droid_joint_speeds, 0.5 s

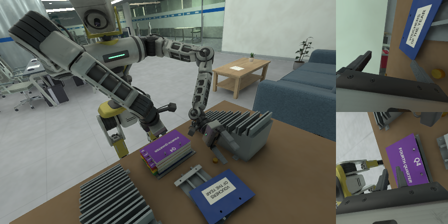R joints 116 3 -147 92 -2 40 -62, 388 14 149, -30 42 -86, 92 -10 -37, 22. L joints 79 31 -126 85 -22 -49 -140, 623 147 97, 94 -17 -31, -30 6 -95, 108. Torso joints 465. Base. Camera 822 -216 544, -71 45 -54, 59 80 -11

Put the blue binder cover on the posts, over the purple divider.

[0.00, 0.00, 0.00, 0.00, 0.00, 0.00, 0.00, 0.80, -0.05, -0.08, -0.01, -0.17, 0.06, 0.12, 0.01, 0.02, 0.000, 0.000, 0.000, 0.000]
